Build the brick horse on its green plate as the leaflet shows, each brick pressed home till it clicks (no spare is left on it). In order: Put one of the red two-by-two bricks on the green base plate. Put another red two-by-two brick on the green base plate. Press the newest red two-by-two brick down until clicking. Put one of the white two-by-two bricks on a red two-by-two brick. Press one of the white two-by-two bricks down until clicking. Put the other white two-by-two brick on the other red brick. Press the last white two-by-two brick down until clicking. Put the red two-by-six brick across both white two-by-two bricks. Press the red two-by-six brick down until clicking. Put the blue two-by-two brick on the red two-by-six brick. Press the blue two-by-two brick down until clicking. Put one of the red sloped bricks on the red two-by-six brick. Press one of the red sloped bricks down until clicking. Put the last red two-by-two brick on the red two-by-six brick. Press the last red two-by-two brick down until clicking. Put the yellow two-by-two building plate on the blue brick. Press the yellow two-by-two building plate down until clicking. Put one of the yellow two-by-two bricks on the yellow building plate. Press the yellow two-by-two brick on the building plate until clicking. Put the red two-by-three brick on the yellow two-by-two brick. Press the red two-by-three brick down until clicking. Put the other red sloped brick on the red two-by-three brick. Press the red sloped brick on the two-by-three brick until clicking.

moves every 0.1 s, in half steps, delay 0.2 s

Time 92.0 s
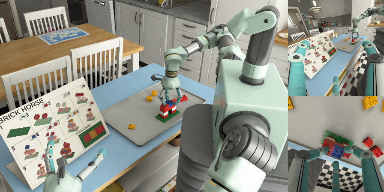C533 R536691540498600500577502564047t500469645i528516647m472516647e599614569 L457642387507514599592462499142t500582647i571459647m429459647e512670323

hold
R504482498
Rt500500499
hold
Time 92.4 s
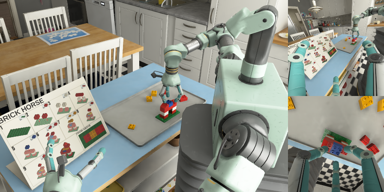C533 R537687541500600500577500564048t500468647i528516647m472516647e599613569 L456642389507514599592462499142t500582647i571459647m429459647e512670323

hold
R501482506t500496500i503502500m497502500
R502470516500502500500t500493500i506503500m494504500
R502474544500514500500
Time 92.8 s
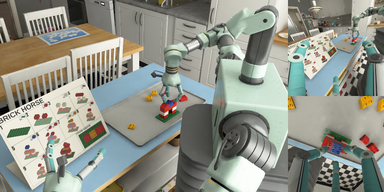C533 R537687540500600500577500564048t500468646i528516647m472516647e599613569 L456642388507514599592462499142t500582647i571459647m429459647e512670323

R504490574500526500500i504502500
R503512598500538500500
R502526609500542500500
R503534613500544502500
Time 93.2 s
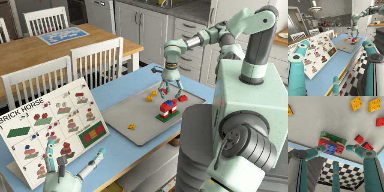C533 R536684548500600500582500558061t500461646i533519647m467519647e601610568 L456642388507514599592462499142t500582647i571459647m429459647e512670323

R503538613502546502500
R504540612502546502500
R504540610502546500500
R502540611502544500500
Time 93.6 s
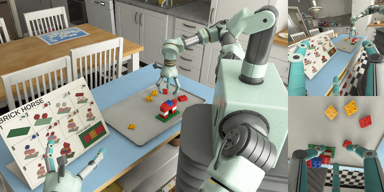C533 R536689565500600499593500536062t500461646i534519647m466520647e603608568 L456642388507514599592462499142t500582647i571459647m429459647e512670323

R502540609502544500500
R504540606502544500500
R503538600500546500500
R503534582500546500500
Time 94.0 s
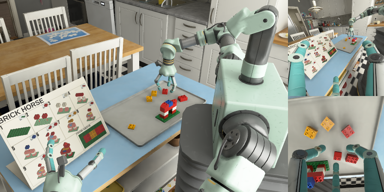C533 R536696583500600500599500513062t500461646i534519647m466520647e601611568 L456642388507514599592462499142t500582647i571459647m429459647e512670323

R502528560500544500500
R502520534502532500500
R502512518502520500500
hold
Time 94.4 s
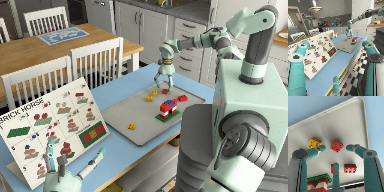C533 R536702596500600499599500489062t500461646i534519647m466520647e597618569 L456642388507514599592462499142t500582647i571459647m429459647e512670323

hold
R502498498
hold
hold
hold
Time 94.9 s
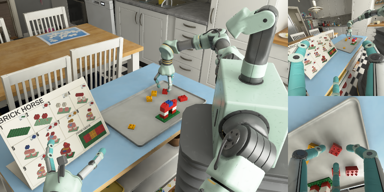C533 R536703597500600500598499483062t500461646i534519647m466520647e596619569 L456642388507514599592462499142t500582647i571459647m429459647e512670323

hold
R501496496
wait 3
R501514496t500504500i496498500m504497500
R501530496t500512500i490494500m511494500
R503536496i490494500m511494500
R501530496t500512500i489494500m511493499
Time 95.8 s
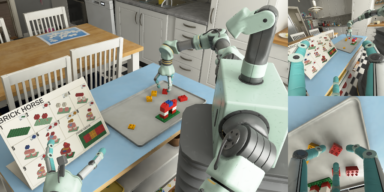C533 R536704597500600500599500483057t500463646i532518647m468518647e596619569 L456642388507514599592462499142t500582647i571459647m429459647e512670323

R502516498502498502500t500511500i489494500
R502506498t500502499i496498498m505497498
Rt500503498i492496496m509496496
R504500498500500500500t500507496i487493493m514493493
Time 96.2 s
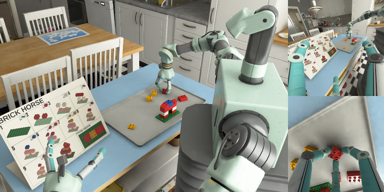C533 R536709597500600500599500483033t500477647i522512648m478512647e594622569 L456642388507514599592462499142t500582647i571459647m429459647e512670323

Ri487494494m513494494
Rt500504498i491497496m509497497
R502494498
R502488498500502500500
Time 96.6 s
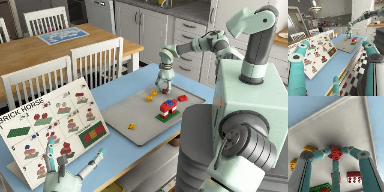C533 R536709597500600500599500483031t500477645i522511646m479511646e595622569 L456642388507514599592462499142t500582647i571459647m429459647e512670323

R501474496500514500500i491497497
R501460492500530500500
R505448475500552500500
R506444455500570500500
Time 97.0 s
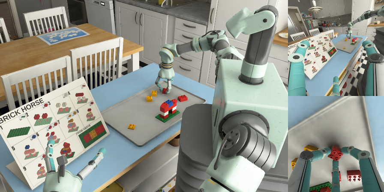C533 R536708596500600500598500480032t500477645i522512646m479511646e595621569 L456642388507514599592462499142t500582647i571459647m429459647e512670323

R510448434500586500500
R512454420500598500500
R513462414500604500500t500505498i490497496m511496496
R515466411500606500500t500506498i488496495m512496495
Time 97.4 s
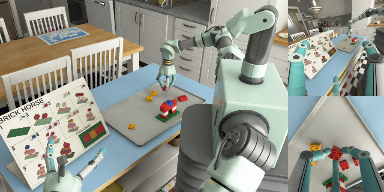C533 R537700590500600500584500446032t500477645i522512646m479511646e598615569 L456642388507514599592462499142t500582647i571459647m429459647e512670323

R513470412500608500500t500507498i487495495m513495495
R512472410500608500500
R512472410500608500500
R514472409498608500500
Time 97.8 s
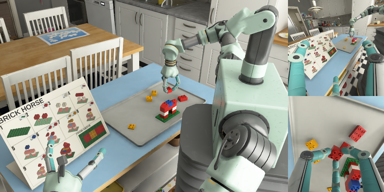C533 R539695577500600501543500410031t500477645i522512646m479511646e603609568 L456642388507514599592462499142t500582647i571459647m429459647e512670323

R514472409498608500500t500506497m514495494
R512474410498608500500
R512478410500604500500
R513484414500596500500
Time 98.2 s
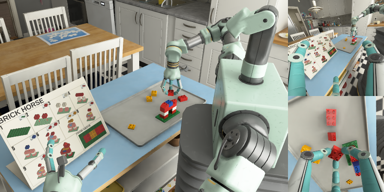C533 R540691563500600500487500401031t500478645i522512646m479511646e605605567 L456642388507514599592462499142t500582647i571459647m429459647e512670323

R513494426500582500500
R509504444500564500500
R506510467500542500500
R504510483498524500500t500504499i489497496m511496496
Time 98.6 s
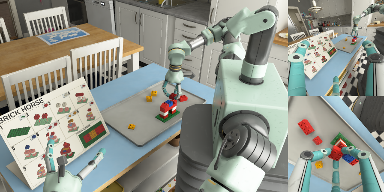C533 R542689550500600500441500419031t500478645i522512646m479511646e606604567 L456642388507514599592462499142t500582647i571459647m429459647e512670323

Rt500502500i491498497m509497497
R502504498t500503499
hold
hold
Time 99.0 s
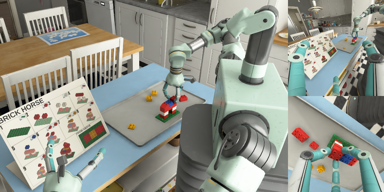C533 R543691547500600500430500429032t500477646i522512646m479511646e605606567 L456642388507514599592462499142t500582647i571459647m429459647e512670323

Rm510497496
Rt500503499
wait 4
Ri490498497
hold
hold
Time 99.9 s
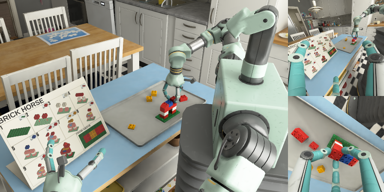C533 R543691547500600500430500429032t500477645i522512646m479511646e605606567 L456642388507514599592462499142t500582647i571459647m429459647e512670323

R498498498
R494498497500498502500
R491498495
R496500497
hold
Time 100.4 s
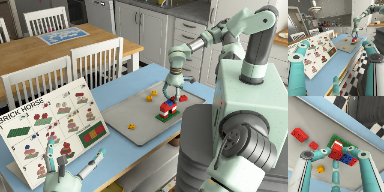C533 R542691547500600500430500429032t500477645i522513646m479511646e605606567 L456642388507514599592462499142t500582647i571459647m429459647e512670323

R502502498m511498496
R502504498
R502506498i490497496
R502508500m510497496
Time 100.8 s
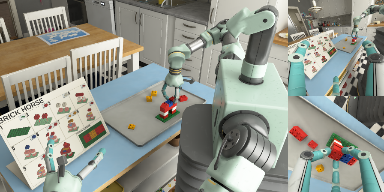C533 R541692547499600500431499428032t500477645i522513646m479512646e604607568 L456642388507514599592462499142t500582647i571459647m429459647e512670323

R502508500
R502508500
R502508500t500503499i489497496m512497496
R502508500t500505498i487496496m513496495
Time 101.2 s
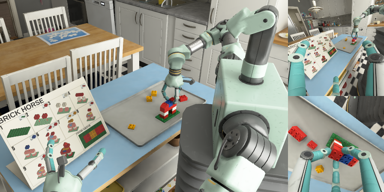C533 R541693547499600500431499428032t500477645i522512646m479512646e604608568 L456642388507514599592462499142t500582647i571459647m429459647e512670323

Rt500506498i486496495m514495494
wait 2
R502502500t500503499i493498498m507498498
R502496500502500498500t500499500i499500500m500500501
R502490500t500498500i501501500m499501500
R502484498t500497500i502501500m498501500
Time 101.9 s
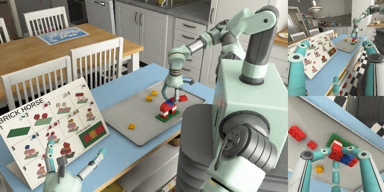C533 R541693547499600500431499428031t500478645i522512645m480512645e604608568 L456642388507514599592462499142t500582647i571459647m429459647e512670323

R497476494t500496500i503502500m497502499
R492468487
R483472476t500497500m498502500
R476480469t500497501m498502501
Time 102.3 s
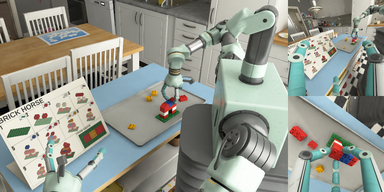C533 R541692547500600500430500428037t500474645i525514646m477513646e604608568 L456642388507514599592462499142t500582647i571459647m429459647e512670323

R476492469t500497501m497502501
R479500477t500497501i501501501
R488506483
R495514491
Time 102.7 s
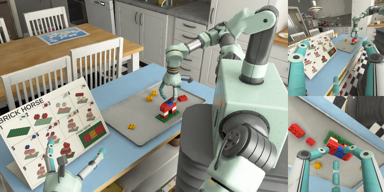C533 R538688543500600500431500428043t500471646i526515646m474515646e601611568 L456642388507514599592462499142t500582647i571459647m429459647e512670323

R499528494
R500540498
R502532500
R500524498
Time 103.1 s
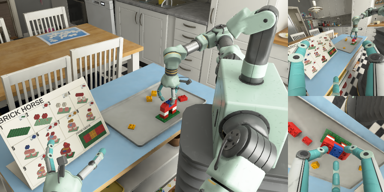C533 R536690541500600501430501428046t500469646i527516647m473516646e598614569 L457642388507514599592462499142t500582647i571459647m429459647e512670323

R500498498t500499503
R500474498t500498503
R502470498t500498503
R502472500
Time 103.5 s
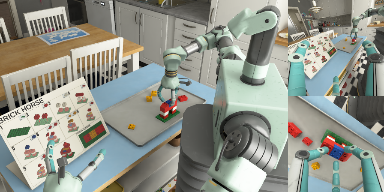C533 R536691541501600503430503428046t500469645i527516647m473516646e597616569 L457642388507514599592462499142t500582647i571459647m429459647e512670323

Rt500500499
R504490498t500501499
hold
hold
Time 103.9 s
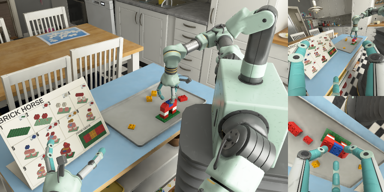C533 R536687541500600501431501428047t500468648i527516647m473516646e599614569 L456642388507514599592462499142t500582647i571459647m429459647e512670323

hold
hold
R498482496
R489470491500498500500
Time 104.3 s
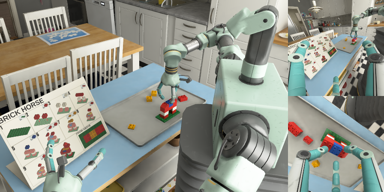C533 R536687541500600500431500428047t500468647i527516647m473516646e599613569 L456642388507514599592462499142t500582647i571459647m429459647e512670323

R462474475500490500500
R434492460500480500500
R406518446500472500500e383608499
R389536436500468500500e359610488
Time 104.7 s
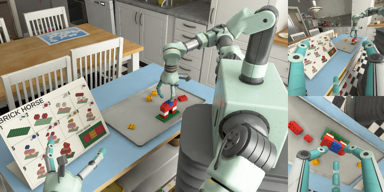C533 R534684540500600500431500427047t500468647i527516647m473516646e598615569 L457642388507514599592462499142t500582647i571459647m429459647e512670323

R380546431500468500500
R380548429500466500500
R380548429500468502500
R382548431500466502500
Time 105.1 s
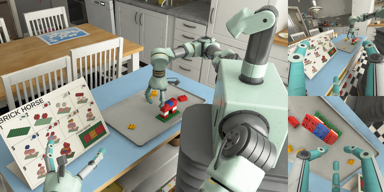C533 R519689531500600500443500418047t500468647i527516647m473516646e579631568 L456642388507514599592462499142t500582647i571459647m429459647e512670323

R391548436500466502500
R404544442500466502500
R426538455502468502500
R447530467500468502500
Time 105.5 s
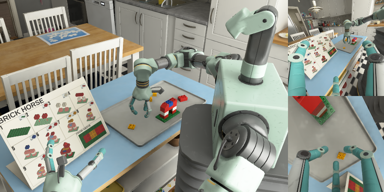C533 R500696520500600500459500409047t500468647i527516647m473516646e558642561 L456642388507514599592462499142t500582647i571459647m429459647e512670323

R469522482500476500500
R487514490500484500500
hold
hold
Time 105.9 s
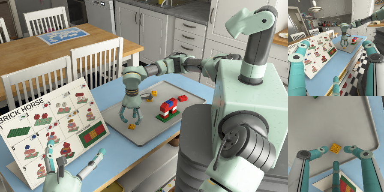C533 R490702514500600500475500403047t500468647i527516647m473516646e547646555 L456642388507514599592462499142t500582647i571459647m429459647e512670323

hold
hold
R502518500t500509500i492496500m506496501
R502534500500498502500t500513500i489494500m509494501
R502540500t500513500i489494500m510494500
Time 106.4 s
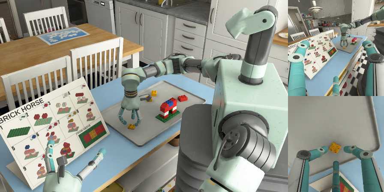C533 R489703514500600500478500402047t500468647i527516647m473516646e546646554 L456642388507514599592462499142t500582647i571459647m429459647e512670323

R502532500t500512500i489493500m512494500
R502518500500498500500t500506500i495497500m506497500
Rt500505499i495497499m505497499
Ri495497498m504498498
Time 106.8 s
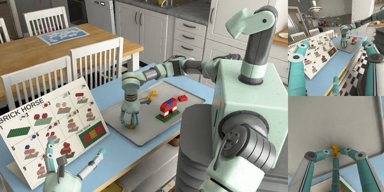C533 R489709514500600500479500402020t500483647i516509647m483510647e547649553 L456642388507514599592462499142t500582647i571459647m429459647e512670323

Rt500507497i491495496m508495496
hold
hold
Rt500507496i492495496m507496496
Rt500508496i491495495m508495495
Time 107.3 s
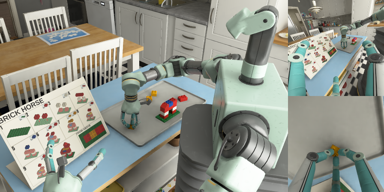C533 R489709513500600500480500402014t500485647i512507646m487507646e547649553 L456642388507514599592462499142t500582647i571459647m429459647e512670323

Rt500509496i490494495m509495495
Rt500510495i489494494m510494494
Rt500511495i488493494m511494494
hold
R502500500
R502494502500502500500
R502482502500508500500
R508466503500516500500
R526444513500522502500t500510496i490494494m510494495
R550430526500526502500t500508496i492495495m508495496
R574428541500526500500
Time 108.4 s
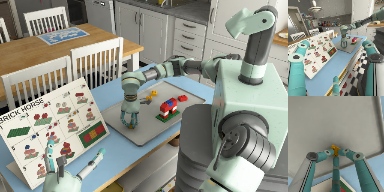C533 R489707514500600500477500403013t500485647i512508647m487508646e547648554 L456642388507514599592462499142t500582647i571459647m429459647e512670323

R591432551500526500500
R604438555500526498500
R606440557500526500500
R608442559500526500500
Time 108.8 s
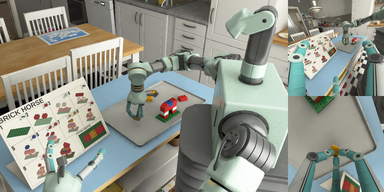C533 R498697519500600500463500407013t500486647i512508647m487508646e555642560 L456642388507514599592462499142t500582647i571459647m429459647e512670323

R608444559500526500500
R610444558500526498500
R608448559500526498500
R604462555500526498500
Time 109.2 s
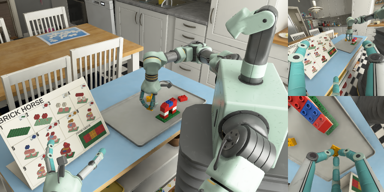C533 R514688528499600500451500413013t500486647i512508647m487508646e573634567 L456642388507514599592462499142t500582647i571459647m429459647e512670323

R593480548500526500500
R569502535500526500500
R543518523500526500500
R522522511500520500500
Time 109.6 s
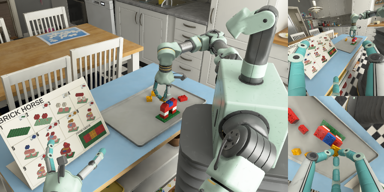C533 R530682537500600500439500421013t500486647i512508647m487508646e593619569 L457642388507514599592462499142t500582647i571459647m429459647e512670323

R509518505
R504508499500506500500
hold
hold
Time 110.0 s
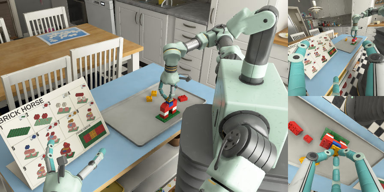C533 R535685540500600500430500428013t500486647i512508647m487508646e599614569 L456642388507514599592462499142t500582647i571459647m429459647e512670323

hold
R502498500
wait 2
R502500500
R504502499
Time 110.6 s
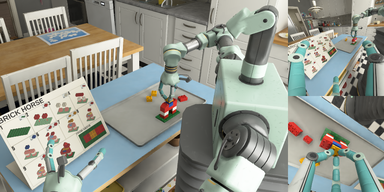C533 R535686540500600500429500429013t500486647i512508647m487508646e599614569 L456642388507514599592462499142t500582647i571459647m429459647e512670323

R504504499
R504504499
R502506500
R502506500
R502508500
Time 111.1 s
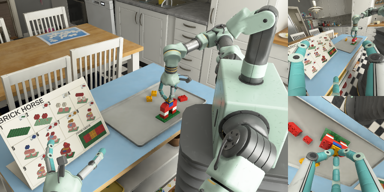C533 R535686540500600500429500429013t500486647i512508647m487508646e599614569 L456642388507514599592462499142t500582647i571459647m429459647e512670323

R502508500
R502512500t500509496i490493495m510494495
Rt500511495i489493494m511493494
R504514499i488493494m512493494
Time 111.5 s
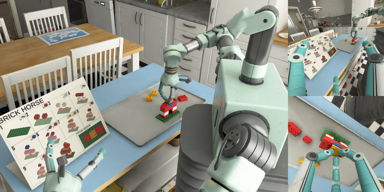C533 R535687540500600500429500429014t500485647i512508646m487508646e599614569 L457642388507514599592462499142t500582647i571459647m429459647e512670323

hold
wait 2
R502504500
R502498500
R502494500
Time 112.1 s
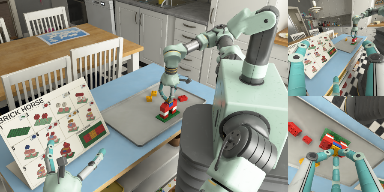C533 R535687540499600501429500429014t500485647i512508646m487508646e599614569 L456642388507514599592462499142t500582647i571459647m429459647e512670323

hold
hold
R504498498
R504500498t500509496i490493494m510494494
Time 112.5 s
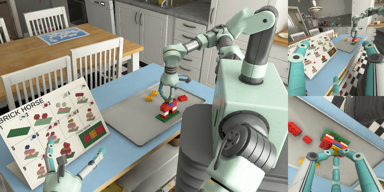C533 R535687541500600500429500429013t500486647i512508647m487508647e598614569 L456642388507514599592462499142t500582647i571459647m429459647e512670323

R504502498
R502504500i489493494m511494494
R500506500t500508496i491494495m509495495
hold
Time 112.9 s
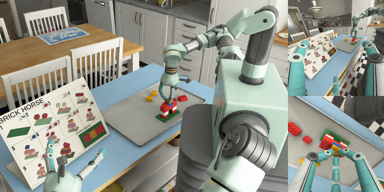C533 R535687540500600500430500429013t500486647i513508647m487508646e599614569 L456642388507514599592462499142t500582647i571459647m429459647e512670323

R502504498i490494494m510494495
R504504498t500509496i489493494m511494494
R504504499t500510495i487493493m512493493
hold
R504504501
